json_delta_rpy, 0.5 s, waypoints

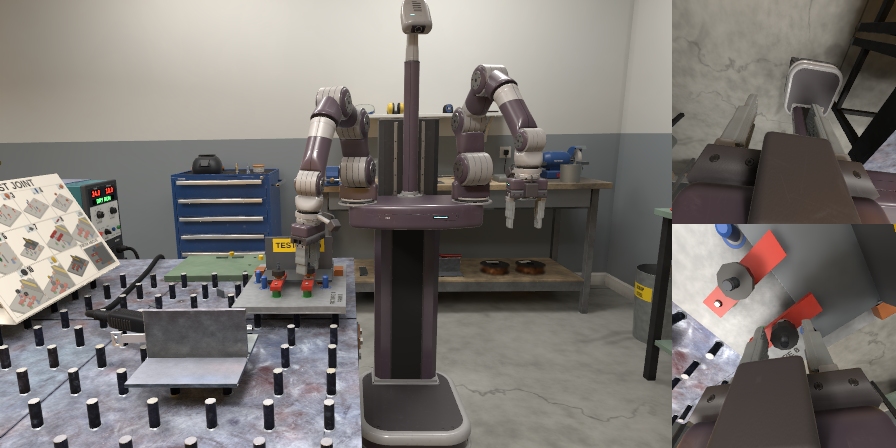R 406 -329 134, -5 -6 -100, -89 46 2, 46. L 328 262 231, -1 0 -100, -3 -100 0, 65. Base. Camera 1570 -211 481, -98 -3 -19, -3 100 -2

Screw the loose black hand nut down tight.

{"right": {"position": {"x": 1.4, "y": 0.7, "z": -1.6}, "rotation": {"roll": 2.6, "pitch": -3.0, "yaw": 53.3}}, "left": {"position": {"x": 1.0, "y": 0.2, "z": -0.4}}, "base": {"forward": 0.0, "left": -0.1, "turn_left": 0.0}}
